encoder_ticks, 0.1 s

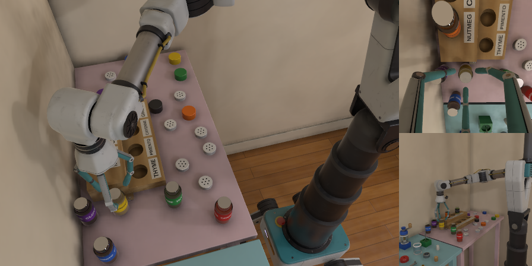R joints 82 17 -95 77 83 -82 -90, 651 -23 94, 0 -1 -100, -88 47 0, 57, tips 0 -35 199, 31 17 200, -30 18 200. Torso joints 464. Base. Camera 528 386 796, -14 -60 -79, -97 22 0
2975,2237,972,2930,2992,1118,1019,57,0,-35,199,31,17,200,-30,18,200,464,0,0,2048

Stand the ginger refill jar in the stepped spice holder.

2956,2231,965,2915,2978,1136,1015,56,0,-34,200,29,17,200,-29,17,200,464,0,0,2048
